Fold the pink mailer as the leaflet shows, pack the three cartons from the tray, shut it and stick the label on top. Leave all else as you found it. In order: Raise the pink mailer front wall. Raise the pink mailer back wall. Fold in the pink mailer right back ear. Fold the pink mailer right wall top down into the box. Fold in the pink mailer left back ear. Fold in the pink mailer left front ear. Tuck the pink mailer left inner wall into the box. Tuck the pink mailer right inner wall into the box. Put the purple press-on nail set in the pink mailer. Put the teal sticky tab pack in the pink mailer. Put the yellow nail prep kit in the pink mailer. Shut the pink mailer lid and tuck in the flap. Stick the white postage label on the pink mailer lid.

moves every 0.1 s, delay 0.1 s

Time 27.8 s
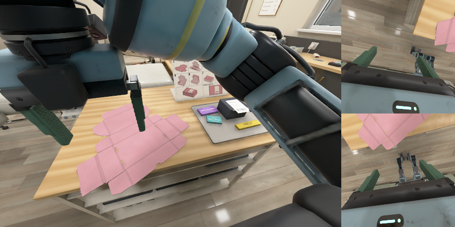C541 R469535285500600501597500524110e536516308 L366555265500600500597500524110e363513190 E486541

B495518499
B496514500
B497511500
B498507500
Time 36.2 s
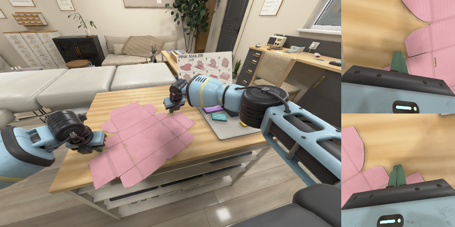C541 R500608392485592537592500538000e560545316 L419609324495597526598500517000e375567249 E486541

R506504493 L502500499
R511504486498501499500 L502501497
R516504477497502499500 L501502497
R519503471496503498500 L498502499499498500500
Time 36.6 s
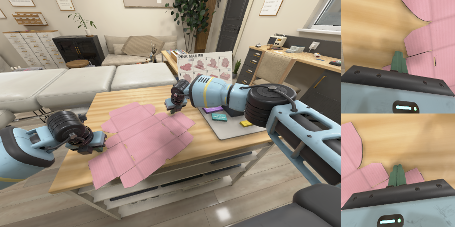C541 R502608388485592536593500537000e564544316 L419609323495596526598500517000e375567249 E486541

R520503467495504498500 L495502501
R519503466495504498500 L493502504500498500500
R517502466495504498500 L491502508500498500500
R515502466494505498500 L492503510500497500500
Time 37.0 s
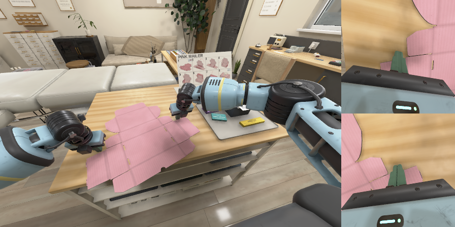C541 R510609375489594533595500532000e576540315 L418609324495597525598500520000e374567249 E486541

R514502467494505498500 L494503510
R513501468494504498500 L495503510500498500500
R510501474495503498500e512493496 L496503509501498501500
R506499482497502499500 L497500508501498501500
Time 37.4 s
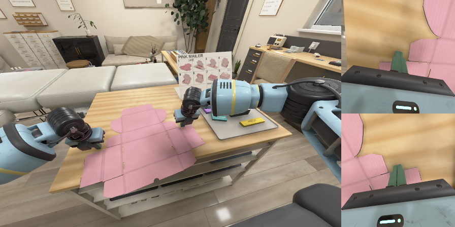C541 R516609361493596527597500526000e585538313 L415609328495597524597500523000e375567251 E486541

R502486493 L498488508
R500472502 L499474507
R499465506 L499465506
R499468506 L499468505
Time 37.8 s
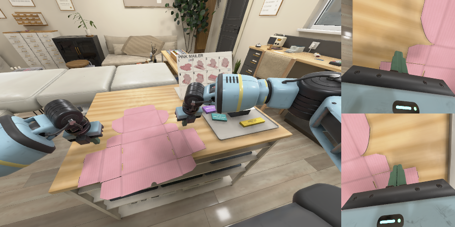C541 R517602358493596526597500524000e588534312 L415602330494597525597500524000e376564253 E486541

R499481504 L499480503
R499494502 L500493501
hold
hold
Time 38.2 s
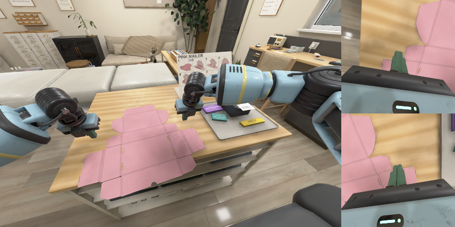C541 R516595359493597525597500525000e587531311 L414595331494597525597500524000e377560255 E486541

hold
hold
R501500500
R501500501
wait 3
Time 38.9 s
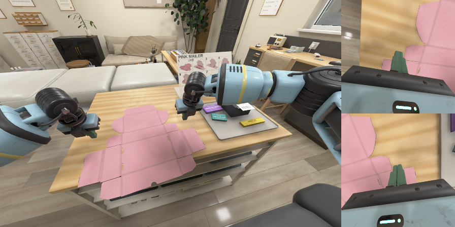C541 R517595360493597525597500524000e587531311 L414595331493597525597500524000e377560255 E486541

R486501502498501510540 L500498500497492494510
R471500504496502523540 L500496499493481487516
R460495507494504536540e516523496 L500493498489471480500
R454486510493507546532e519531494 L501491497486463475510
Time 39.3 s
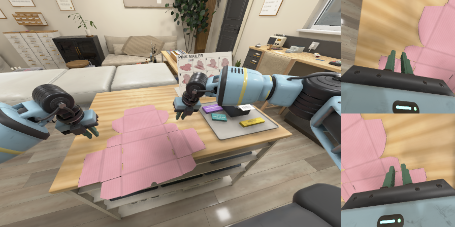C541 R508595361472594522595523522026e589534311 L414594331502598518590490542016e378560256 E486541

R460477511492511550500e522538491 L502489497485460473500
R471472511490515550500e523541488 L502488498484460473509
R484471508486517549500e524542484 L501488499483459473500
R494473501482517546500e521546481 L501488500481460474508
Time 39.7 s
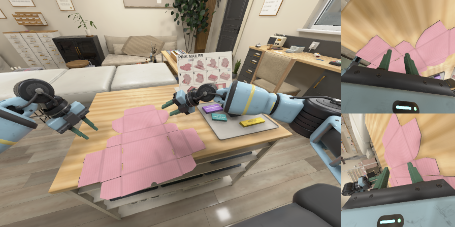C541 R492585365420556522557582501051e597548308 L415588330536593506542478588035e378562256 E486541

R501477490477515542500 L500488500478460475500
R504483478473511538500 L500490500476461476505
R504488465471505533500 L499492500473464478500
R503491451470499530500 L498494501469465478500
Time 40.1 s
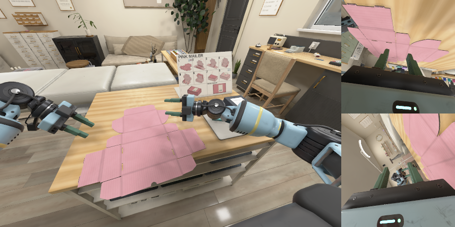C541 R492577358405511528500593462051e605568299 L415583330565576507481506598048e377566253 E486541

R503490440473494527500 L498496500465468478500
R505489432476489524500 L498497500463471478500
R509488429482487519500 L498497500461474479500
R514488429489487516500e514526455 L498498500460476479500
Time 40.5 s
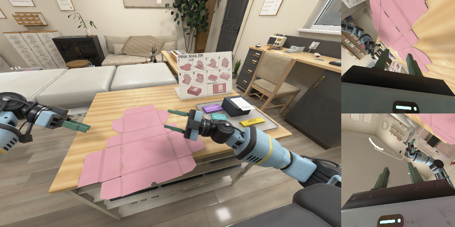C541 R493573332403485518476566429051e611587282 L414581330584554507454563562048e377569252 E486541

R520492433497489513500e517519453 L498499500459477478500
R526500439504492508500e520512450 L497500501460479479500
R531513451512497501500e524502448 L497499502468483483500
R535528462519503494500e527492448 L498500501477487488500
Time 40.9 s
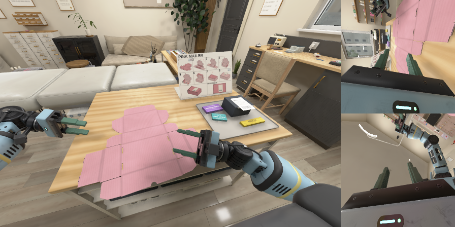C541 R502571305404471505477562425051e618595262 L413581331595530511470595500048e378572250 E486541

R538544476523508487500e528482452 L499500501488493493500
R540555488526510481500e525478456 L500500500496498498500
R541559497525509478500e516483457
R541559501523508477500e506493456 L500501500
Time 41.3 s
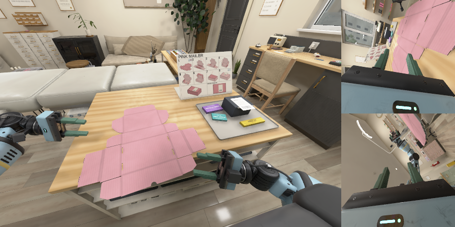C541 R519591296401490510486587453051e630589241 L412580331596524515479596482048e377575247 E486541

R536549502518507479500e499500462
R528536502512505484500e496504471
R515519502506502491500e497503485
hold
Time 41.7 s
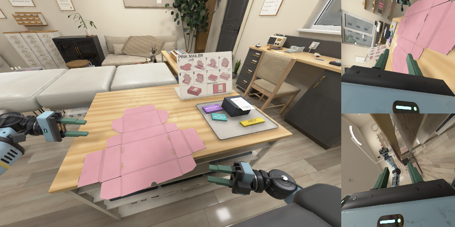C541 R533609297403512519507597475051e631588225 L412581331596524515479596482048e377575247 E486541

R500501500
hold
hold
hold
R490500501e495508503
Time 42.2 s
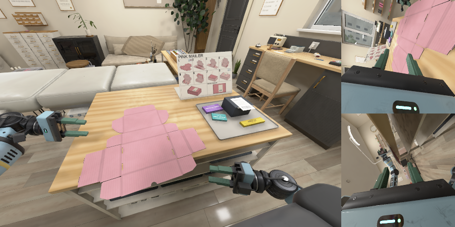C541 R533610297403513519508597475051e630588224 L412581331596524515479596482048e377575247 E486541

R478500502500500500496e488517506
R465500504e481526511
R456500504500500501489e481525520
R455499506e484519528
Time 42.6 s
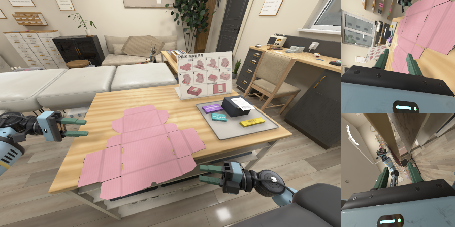C541 R521610298403513519508597475051e625595227 L412581331596524515479596482048e377574248 E486541

R460499506500500500486e486515530
R470499506
R479498504500500500478
R489493503502500501500
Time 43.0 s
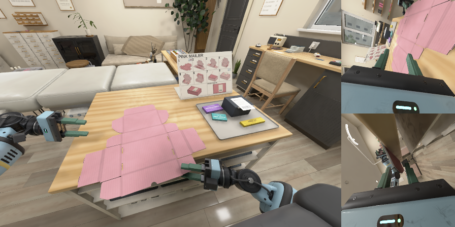C541 R506610301403513519508597476030e619602238 L412581331596524515479596482048e377575247 E486541

R497489501505500502500
R500491501
R500497500
hold
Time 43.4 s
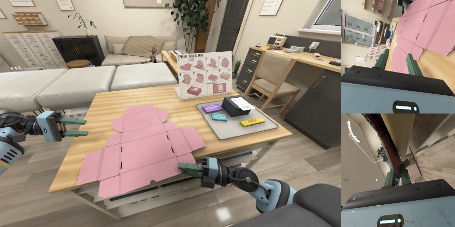C541 R504607301402510519506598480015e617603240 L412581331596524515479596482048e377574247 E486541

R500500500500500500486
hold
hold
hold
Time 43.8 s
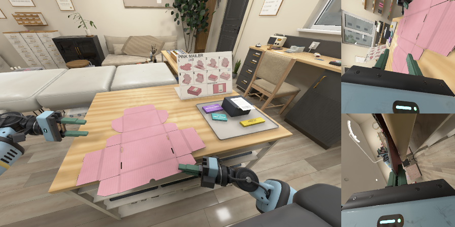C541 R504606301402510519506598480003e617603240 L412581331596524515479596482048e377574247 E486541

hold
hold
R500497501493500498500
R500494503485500496500
R501490507476497494500
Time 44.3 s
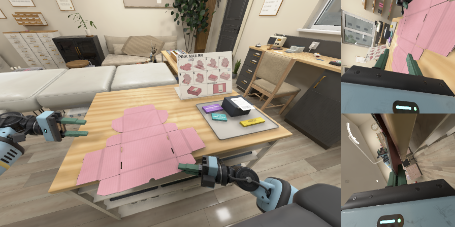C541 R504606302403513519508596474003e618602242 L412581331596524515479596482048e377575248 E486541

R502488512469494493500
R505487518466491493500
R506487522465490493500
R506486525467489493500
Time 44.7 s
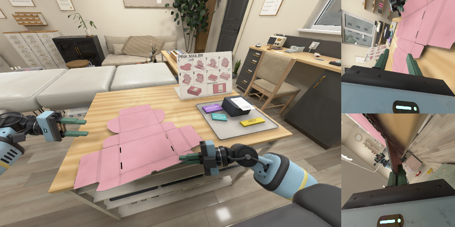C541 R506600308404528500522575438003e620595258 L412581331596524515479596482048e377575247 E486541

R505487525468488492500
R504489526468487491500
R503491526469487490500
R502492526470486490500
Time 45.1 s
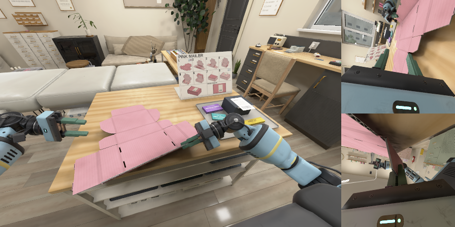C541 R508594319411533468543535417003e611592278 L412581331596524515479596482048e377575248 E486541

R501493526473486490500
R502494523480487494500
R503495519488489499500
R502498511494494501500
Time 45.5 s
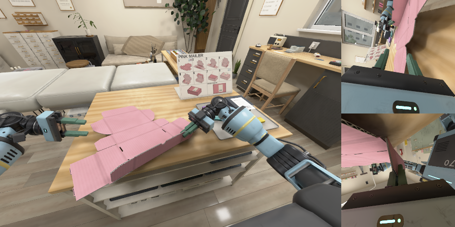C541 R510591330424526441562502421003e594586295 L412581331596524515479596482048e377574247 E486541

R500500503
hold
hold
hold
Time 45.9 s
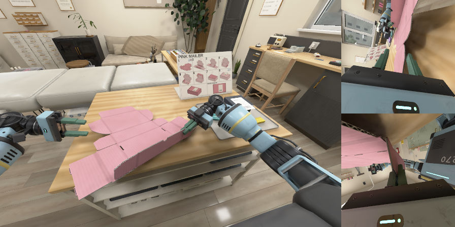C541 R510590332426525438564500423003e589585298 L412581331596524515479596482048e377574247 E486541

hold
L507507494499497498500
L516514488499495497494
L529519487499494496500
L540519492499495496490
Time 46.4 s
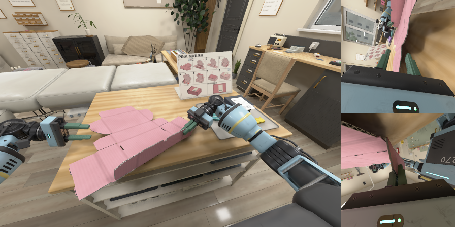C541 R510590332425525438564500423003e589585298 L417584328596521520482596480042e376578242 E486541

L545516500499497498500
L544511507500499499494
L535507508
L524505506
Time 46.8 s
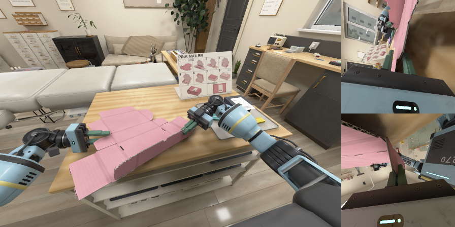C541 R510590332426525438564501423003e589585298 L436591328596518523486597479026e378586238 E486541

L513503503
hold
hold
L500500500500499500474
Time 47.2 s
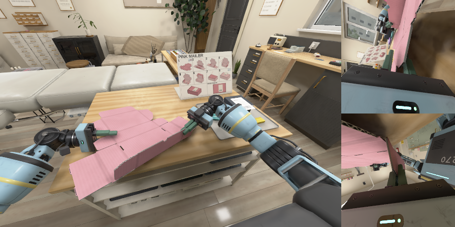C541 R510590332426525438564501423003e589585298 L441592329596519523486597479026e381588240 E486541

hold
hold
hold
hold
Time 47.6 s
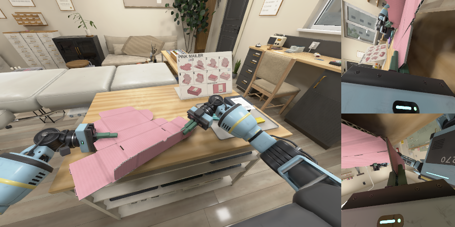C541 R510590332426525438564501423003e589585298 L441592329595519523486597479003e381588240 E486541

hold
R500500500499500500531
hold
hold
hold
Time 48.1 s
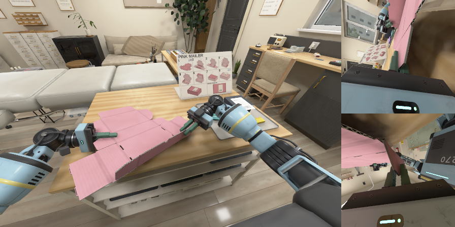C541 R510590331426524438564500423020e589585298 L440592329595519524486597479003e380588239 E486541

hold
hold
R498500498500500498500 L501500501503504502500
R495501494499499496500 L500501505509508506500
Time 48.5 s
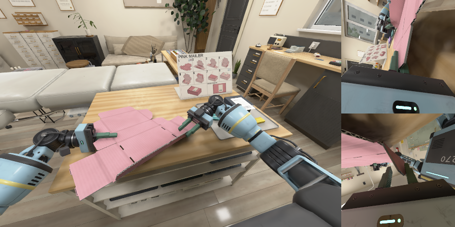C541 R510590331426524438564500423035e589585298 L440592329595519524486597479003e380588239 E486541

R492502490499501494500 L501502508516512510500
R489503486500505492500 L502503512524516514500
R490505485502509492500 L502504513529519517500
R492507486504513493500 L504505512531519518500
